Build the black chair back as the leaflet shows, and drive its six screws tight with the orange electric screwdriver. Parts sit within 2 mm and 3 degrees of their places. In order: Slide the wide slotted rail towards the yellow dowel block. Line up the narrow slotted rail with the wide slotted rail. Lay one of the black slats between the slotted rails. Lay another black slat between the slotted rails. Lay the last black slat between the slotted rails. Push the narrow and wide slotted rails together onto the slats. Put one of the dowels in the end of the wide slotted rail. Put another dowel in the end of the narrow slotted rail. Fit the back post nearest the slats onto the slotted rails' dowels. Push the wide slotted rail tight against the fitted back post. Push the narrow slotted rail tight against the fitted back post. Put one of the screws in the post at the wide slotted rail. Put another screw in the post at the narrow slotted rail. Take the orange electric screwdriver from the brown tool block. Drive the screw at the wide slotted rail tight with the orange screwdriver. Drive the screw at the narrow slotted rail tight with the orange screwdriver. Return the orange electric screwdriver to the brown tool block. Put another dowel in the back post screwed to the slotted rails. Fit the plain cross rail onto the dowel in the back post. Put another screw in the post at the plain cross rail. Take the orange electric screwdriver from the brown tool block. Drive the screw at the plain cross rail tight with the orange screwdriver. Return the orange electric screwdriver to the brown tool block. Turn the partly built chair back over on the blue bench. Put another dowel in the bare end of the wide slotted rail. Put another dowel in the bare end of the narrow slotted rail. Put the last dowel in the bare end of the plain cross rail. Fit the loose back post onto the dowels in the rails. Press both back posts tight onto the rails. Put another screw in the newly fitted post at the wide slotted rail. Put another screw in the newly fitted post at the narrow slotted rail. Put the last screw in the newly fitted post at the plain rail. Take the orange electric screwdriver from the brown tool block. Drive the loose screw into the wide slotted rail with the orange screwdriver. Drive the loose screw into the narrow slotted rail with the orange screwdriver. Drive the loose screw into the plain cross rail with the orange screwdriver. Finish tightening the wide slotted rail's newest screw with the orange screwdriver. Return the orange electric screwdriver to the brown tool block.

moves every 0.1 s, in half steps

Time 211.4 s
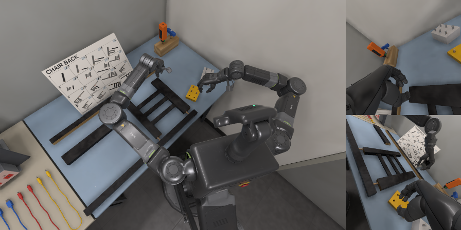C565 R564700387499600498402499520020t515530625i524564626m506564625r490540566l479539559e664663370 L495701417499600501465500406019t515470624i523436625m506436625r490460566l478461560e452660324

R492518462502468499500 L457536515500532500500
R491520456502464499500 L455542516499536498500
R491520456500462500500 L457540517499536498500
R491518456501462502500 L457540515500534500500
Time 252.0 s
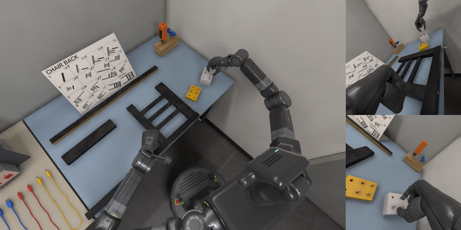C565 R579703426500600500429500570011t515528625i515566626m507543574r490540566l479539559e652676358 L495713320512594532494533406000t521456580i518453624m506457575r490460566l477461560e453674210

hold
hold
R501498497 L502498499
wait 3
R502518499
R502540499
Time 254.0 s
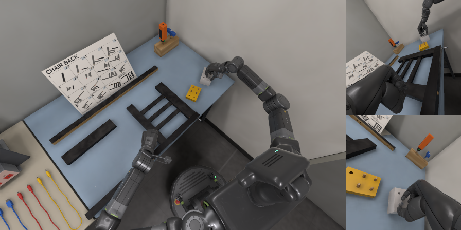C565 R579716426500600500429500570007t515531625i515564626m507543574r490540566l479539559e653681357 L495713320512594532494533406000t521456580i518453624m506457575r490460566l477461560e453674210

Rt500505500i501492500
Rt500505500i501492500
Rt500505500i501492499
Rt500501500i501492499
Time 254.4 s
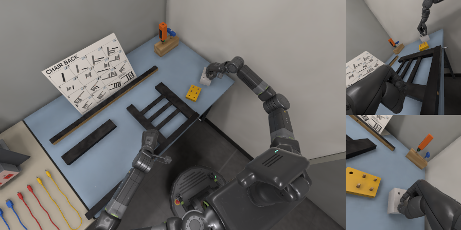C565 R579715425500600500429500570000t515535625i516558627m507543574r490540566l479539559e653681357 L495713320512594532494533406000t521456580i518453624m506457575r490460566l477461560e453674210

Rt500505498i501493497m500500499r500500499
Rt501508497i502491496m500500497r500500497l500500497
Rt501509497l501500497
Rt501509497i501491497m500500497r500500497
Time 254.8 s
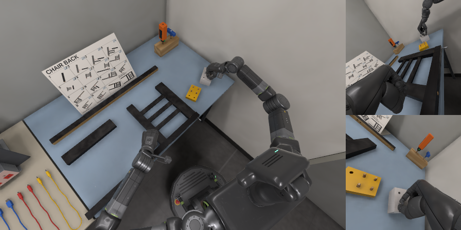C565 R579716425500600500429500570000t515537624i517554625m507543572r490540564l479539557e653681357 L495713320512594532494533406000t521456580i518453624m506457575r490460566l477461560e453674210

Rm500500497r500500497l501501498
hold
Rm500500497r500500497l500500498
Rm500500497r500500497l500500498
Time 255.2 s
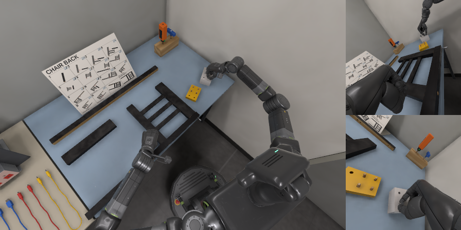C565 R579716425500600500429500570000t515537624i516553625m507543568r491540560l479540555e653681357 L495713320512594532494533406000t521456580i518453624m506457575r490460566l477461560e453674210

R502500499 L501500497
R502490499m500500497r499501497l500501498 L501510497
R502478499 L502518499
R499466498 L502514499
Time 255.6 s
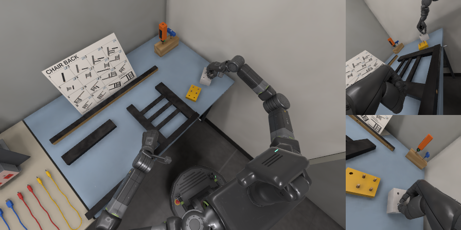C565 R579713426500600500429500570000t515537624i516553625m507543565r490541557l479541552e653681357 L495716320512594532494533406000t521456580i518453624m506457575r490460566l477461560e453675210

R501464497m500501498r500501499l500501499
R501466497
R501466497
R499468498t502510497m500501499r500501499l500500499
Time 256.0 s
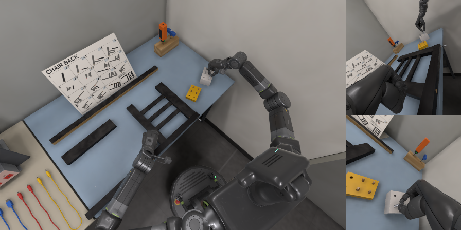C565 R579707425500600500429500570000t515537624i516553625m507544563r490542557l478542551e652678358 L495716320512594532494533406000t521456580i518453624m506457575r490460566l477461560e454675210

R499464498
R498448494501502502500
R494436485503504507500
R484450465509510516500e529492493
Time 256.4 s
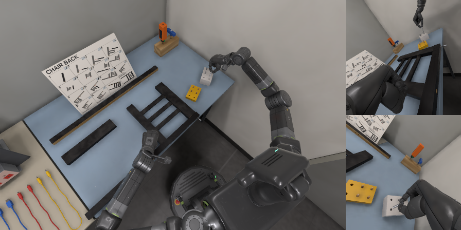C565 R578696424496600502431496572000t515537624i516553626m507545563r490542556l478542551e652675358 L495716320512594532494533406000t521456580i518453624m506457575r490460566l477461560e454675210

R472478446511516523500
R468496435514518529500
R465498434514518531500
R465500434514520531500
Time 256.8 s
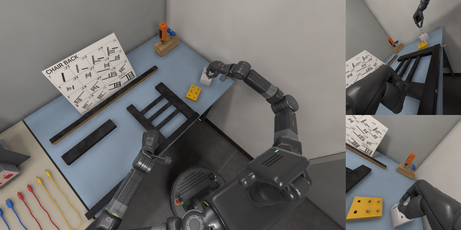C565 R571695413480597513441478578000t515537624i516553626m507545563r490542556l478542551e662679354 L495716320512594532494533406000t521456580i518453624m506457575r490460566l477461560e454675210

R464500437514520529500
R463500435514518529500
R465500434514518529500
R465500434514518529500
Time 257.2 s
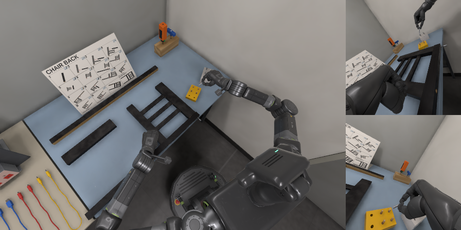C565 R562695399461588529462456582000t515537624i516553626m507545563r490542556l478542551e665685351 L495716320512594532494533406000t521456580i518453624m506457575r490460566l477461560e454675210

R463502435514518531500
R462502438514520531500e468554491
R464502437514520531500e458560491
R463500435514520531500e448566488
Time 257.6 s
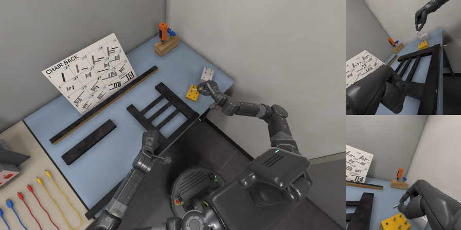C565 R554695388450575542481443580000t515537624i516553626m507545563r490542556l478542551e659697349 L495716320512594532494533406000t521456580i518453624m506457575r490460566l477461560e454675210

R463504433516518528500
R462502431517518528500
R462508425519518527500
R460512415524516527500e425574459
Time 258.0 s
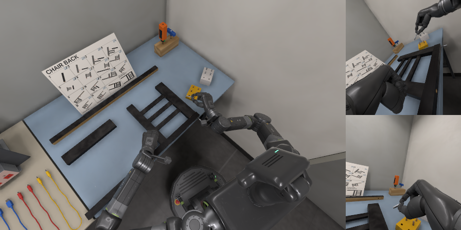C565 R544696372442556559507431572000t515537624i516553626m507545563r490542556l478542551e645713344 L495716320512594532494533406000t521456580i518453624m506457575r490460566l477461560e454675210

R460518406527512524500e431566452
R466524399530506516500e446558450
R472530397533502508500e460548453
R478534395535496501500e473536459
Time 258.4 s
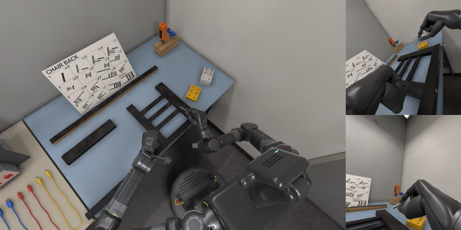C565 R537701351439535571517418555000t515537624i516553626m507545563r490542556l478542551e633725334 L495716319512594532494533406000t521456580i518453624m506457575r490460566l477461560e454675210

R483536397536492494500e484528465
R488540399535492490500e488524470
R489542401537492490500e487522473
R486542400536490488500e484520472
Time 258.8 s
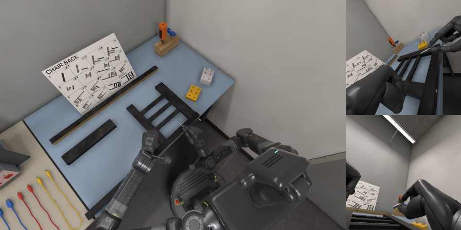C565 R533709329437520575508406532000t515537624i516553626m507545563r490542556l478542551e629731327 L495716319512594532494533406000t521456580i518453624m506457575r490460566l477461560e454675210

R486542400536490488500e483518472
R487542397536490488500e480516471
R487542402535490490500
R486540411532490489500
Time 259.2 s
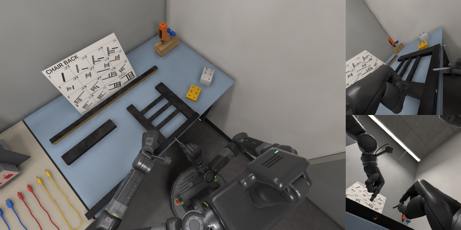C565 R530717308433507574499400508000t515537624i516553626m507545563r490542556l478542551e625735320 L495716319512594532494533406000t521456580i518453624m506457575r490460566l477461560e454675210

R486540422529492491500
R488538453519494494500
R488538485509498496500
R489536504
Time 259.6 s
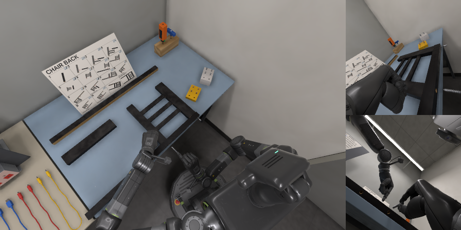C565 R527725300431500572495400496000t515537624i516553626m507545563r490542556l478542551e622737316 L495716319512594532494533406000t521456580i518453624m506457575r490460566l477461560e454675210

R490532508
R495518509
hold
Rt502509498r500501500
